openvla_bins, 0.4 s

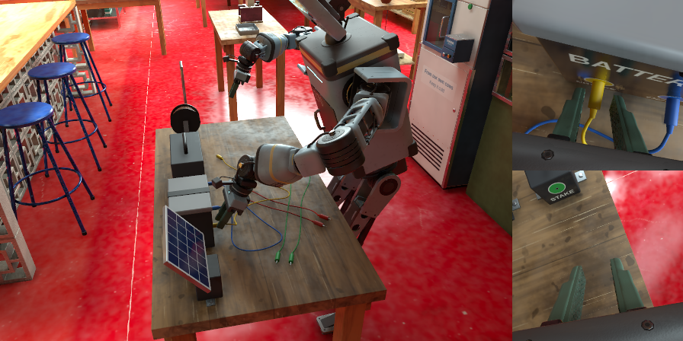R -110 -350 1959, -40 79 46, -4 -52 85, 30. L -112 158 1344, -49 79 37, -19 -51 84, 30. Base. Camera 903, -3 -85 -53

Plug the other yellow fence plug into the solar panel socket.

128 128 128 128 128 128 69 162 91 116 129 154 143 69 128 128 128
